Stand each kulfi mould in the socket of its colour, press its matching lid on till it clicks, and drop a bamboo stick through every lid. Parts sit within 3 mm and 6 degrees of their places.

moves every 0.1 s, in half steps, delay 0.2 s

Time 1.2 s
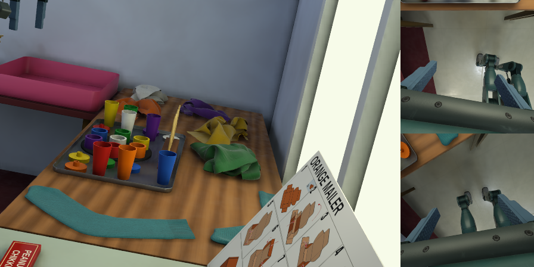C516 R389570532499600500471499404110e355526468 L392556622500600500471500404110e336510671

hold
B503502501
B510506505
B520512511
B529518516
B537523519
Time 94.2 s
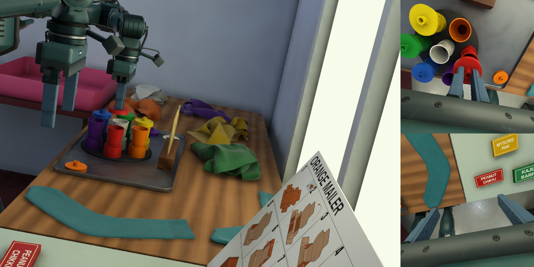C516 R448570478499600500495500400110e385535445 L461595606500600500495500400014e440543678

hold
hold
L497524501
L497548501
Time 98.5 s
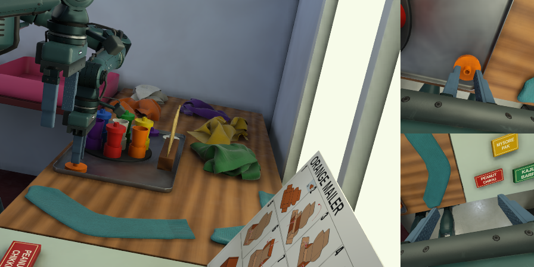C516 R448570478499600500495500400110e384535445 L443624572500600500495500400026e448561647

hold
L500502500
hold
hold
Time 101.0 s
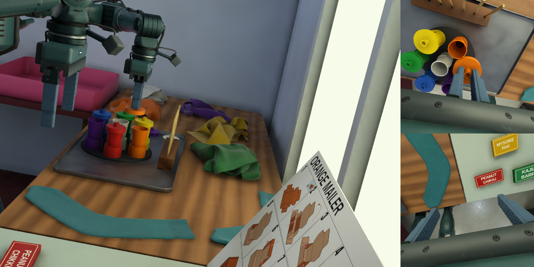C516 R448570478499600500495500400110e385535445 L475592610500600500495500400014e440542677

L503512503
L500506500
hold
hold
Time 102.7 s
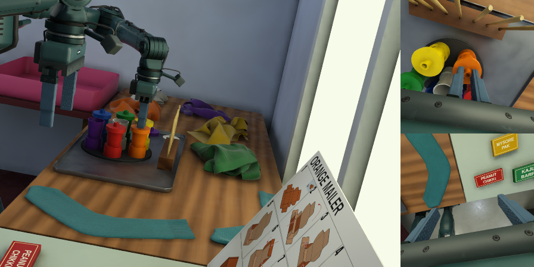C516 R447570478499600500495500400110e384534445 L478607613501600500495500400015e439548678

hold
L499514502501500503512
L500498500
L500478500500500500500
L499460502
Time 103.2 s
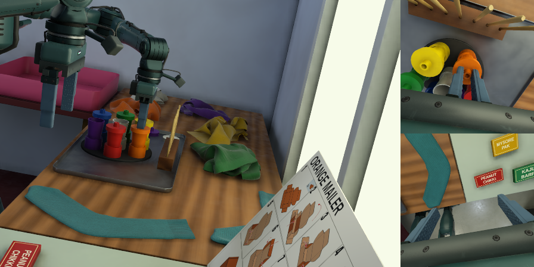C516 R448570478499600500495500400110e384535445 L478607613499600500495500400025e439548678

L501444518
L503444538
L508466567
L510496589
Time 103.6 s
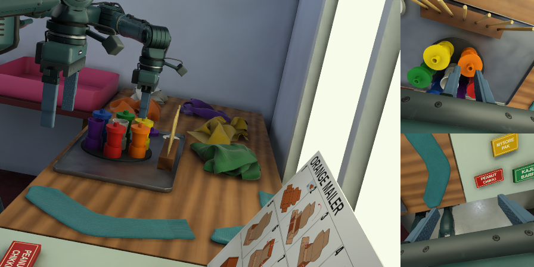C516 R448570478499600500495500400110e384535445 L478596617500600500495500400027e437543681

L510514600e453494554
L510524598
L509528595
L509532595
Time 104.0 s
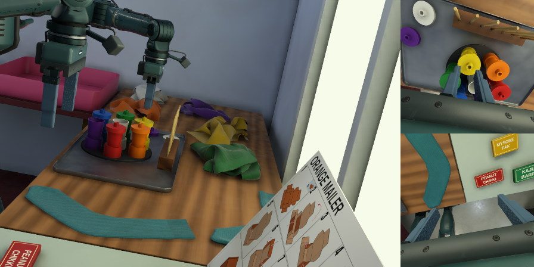C516 R447570478499600500495500400110e384535445 L480598638500600500495500400027e427542692

L508536593
L509538591
L510544589
L510548585
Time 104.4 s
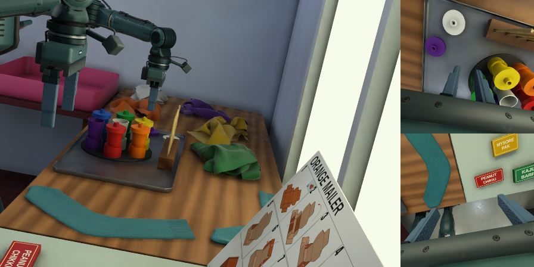C516 R448570478499600500495500400110e384535445 L482606658500600500495500400027e419544699

L507552570
L505552554
L502540531e497504501
L501526513
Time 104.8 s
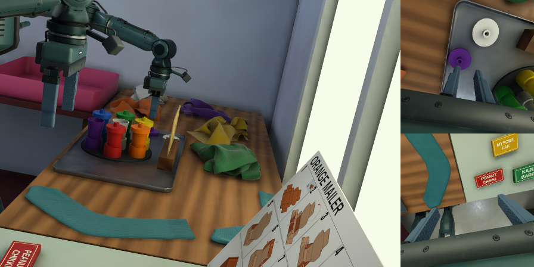C516 R448570478499600500495500400110e384535445 L484617674500600500495500400027e415547701

L501512503
L500506500
hold
hold
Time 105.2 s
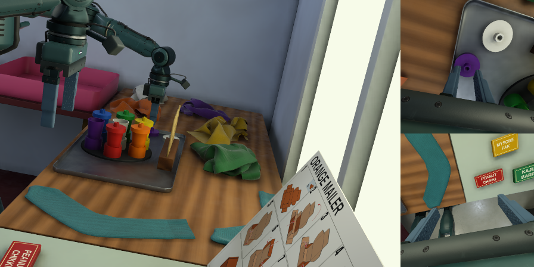C516 R448570478499600500495500400110e384535445 L484620676500600500495500400027e415548701

L500510500
L500520500
L500524500
L500520500
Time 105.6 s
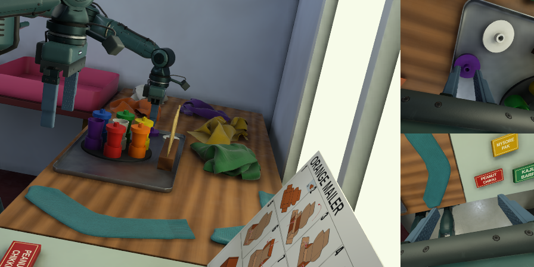C516 R448570478499600500495500400110e384535445 L484623676500600500495500400027e415548700

L500516500
L500510500
hold
hold
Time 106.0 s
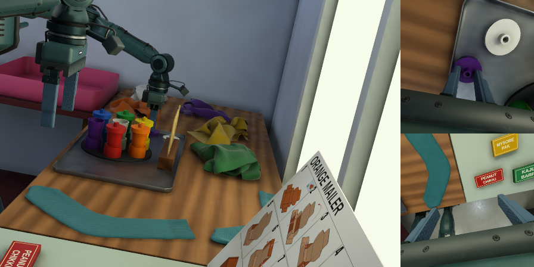C516 R448570478499600500495500400110e384535445 L484626676500600500495500400027e416550700

hold
L500500500500500500474
hold
hold
hold
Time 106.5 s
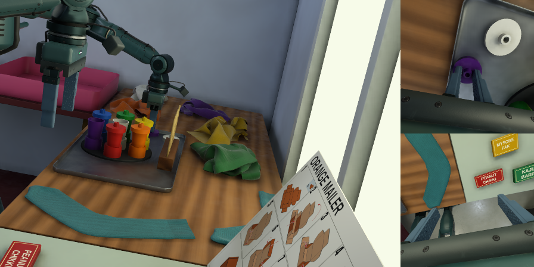C516 R448570478499600500495500400110e384535445 L484626676500600500495500400015e416550700

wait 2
L500492500
L500474500
L501450498
L500428500
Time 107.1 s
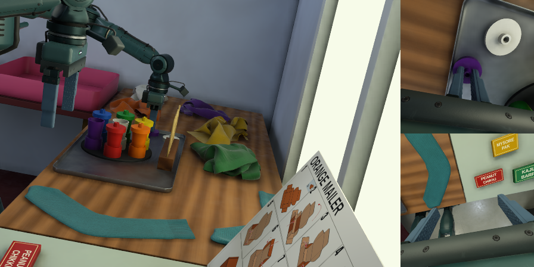C516 R448570478499600500495500400110e384535445 L484625676500600500495500400014e415549700

L492418488
L478424465
L467438445
L456454429e493480506
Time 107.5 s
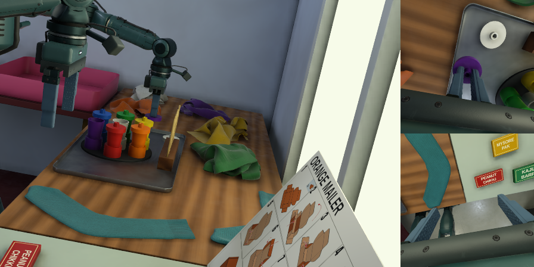C516 R448570478499600500495500400110e384535445 L483609674500600500495500400014e413544702

L451468420
L450478418
L450482418
L448482417
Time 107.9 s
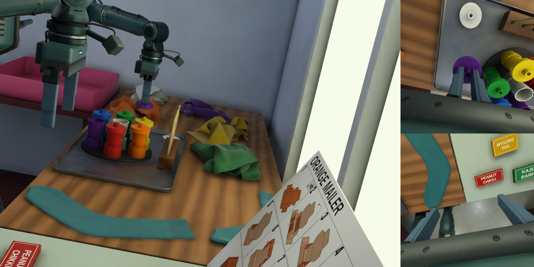C516 R448570478499600500495500400110e384535445 L473600658500600501495501400014e413542703

L449486415
L449488415
L449490415
L447490414e540500472
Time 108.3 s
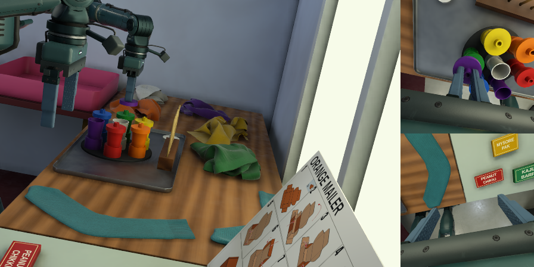C516 R447570478499600500495500400110e384535445 L462596640500600500495501400014e418542700

L451494420e542500468
L456498429e542502463
L466502446e534504467
L480506465e522504479
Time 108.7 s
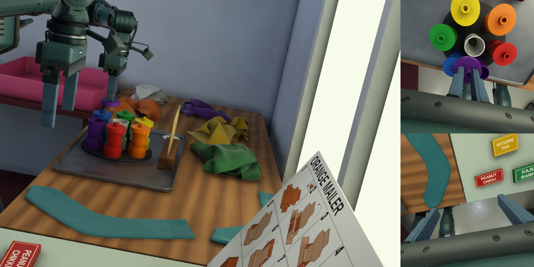C516 R448570478499600500495500400110e384534445 L451594622500600500495500400014e427542692

L490506483
L496502494
hold
hold
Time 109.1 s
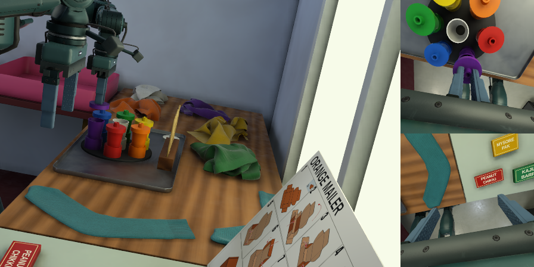C516 R448570478499600500495500400110e384535445 L446595615500600500495500400014e430543689

L499526502
L498548504
L501548503
L501540503
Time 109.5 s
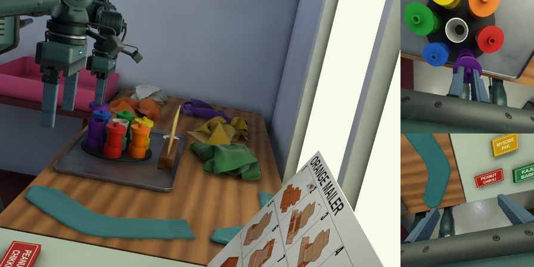C516 R448570478499600500495500400110e384535445 L446599615500600500495500400014e430545689

L500532500
L500526500
L500522500
L502526501
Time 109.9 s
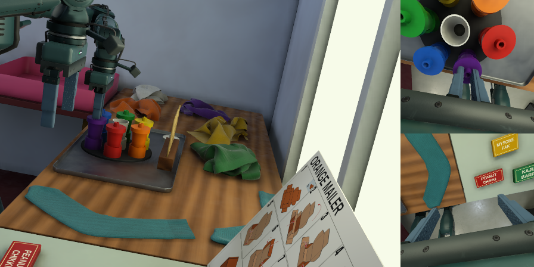C516 R447570478499600500495500400110e384534445 L446606615500600500495500400014e429548689

L501526503
hold
L499526502
hold
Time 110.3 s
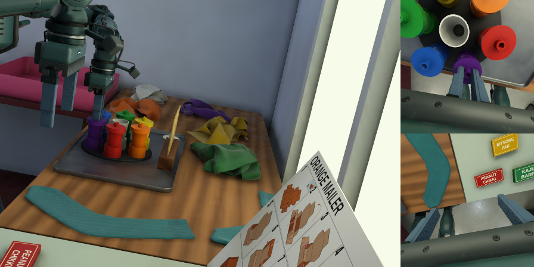C516 R447570478499600500495500400110e384534445 L446607615501600499495499400015e429549689

L499524502501500503512
L499512502
L502498501
L500480500
L505460504
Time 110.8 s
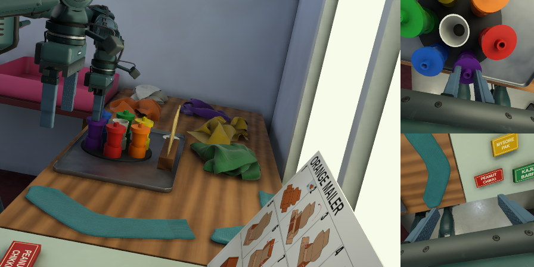C516 R448570478499600500495500400110e384535445 L446607615500600500495500400027e429549689

L527452524
L552458546
L568478564
L578498572e474486526
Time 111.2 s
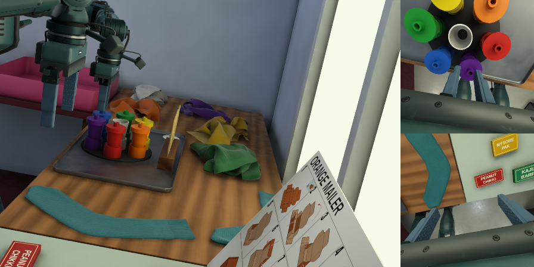C516 R448570478499600500495500400110e384535445 L452598621500600500495500400027e427544692

L581510576
L579514575
L580520573
L580524571499500497500
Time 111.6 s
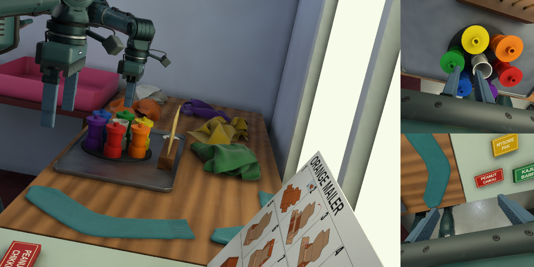C516 R448570478499600500495500400110e384535445 L470599637499600500495500400027e423543696

L579528571
L578532572
L577538570
L570546565
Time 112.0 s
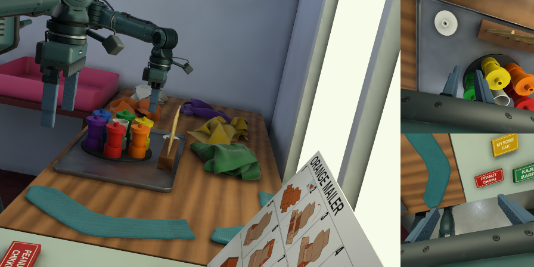C516 R448570478499600500495500400110e384535445 L487605653500600499495499400027e424545695

L557554550e527516472
L542558535e524518473
L523550518e514516482
L507534505
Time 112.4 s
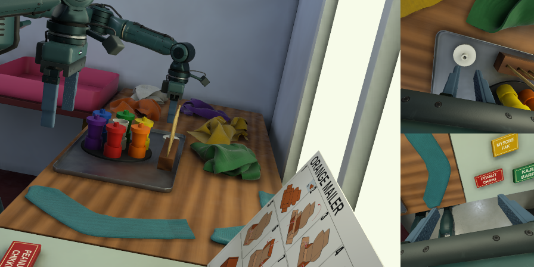C516 R448570478499600500495500400110e384535445 L500616665500600499495499400027e430549689

L501516498
hold
hold
hold
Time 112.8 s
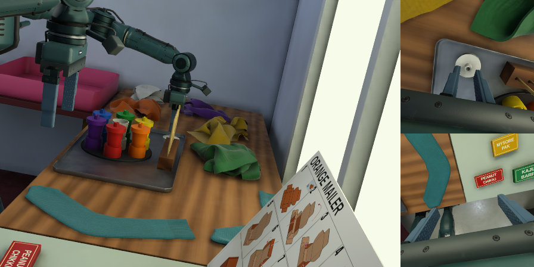C516 R448570478499600500495500400110e384535445 L501621665500600500495500400027e430550688

L499508497
L502518496
L501524498
L501522498
L500516500
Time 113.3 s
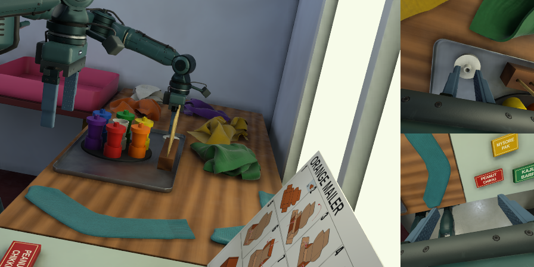C516 R448570478499600500495500400110e384535445 L501623665500600500495500400027e431552687

L500510500
hold
L500502500
hold
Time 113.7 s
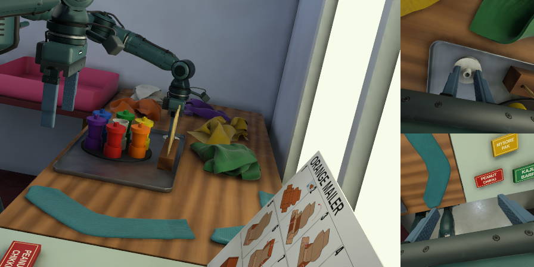C516 R448570478499600500495500400110e384535445 L501626665500600500495500400027e431553686

hold
L500500500500498500474
hold
hold
hold
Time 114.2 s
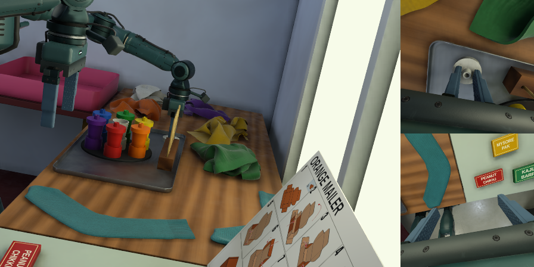C516 R448570478499600500495500400110e384535445 L501626665500600500496500400016e431553686

L500496500
L500482500
L499460497
L494436493
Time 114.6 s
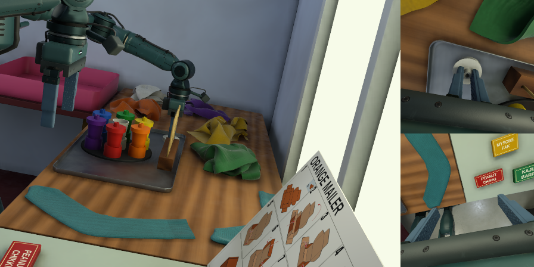C516 R448570478499600500495500400110e384535445 L501625665500600500496500400015e431552687

L486422483
L466430462
L447442440e482474523
L436452431e486476518
